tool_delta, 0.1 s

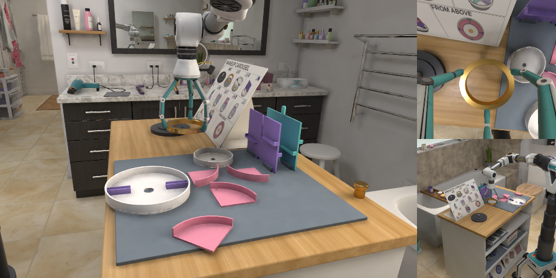R -64 262 916, -1 100 0, -12 0 -99, 122, tips 0 -66 199, 59 35 199, -58 35 199. Base. Camera 1219, 1 32 95, 100 -3 0

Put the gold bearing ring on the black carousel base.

R460436500500501500485t500517501i477486500m524486500 B500500500
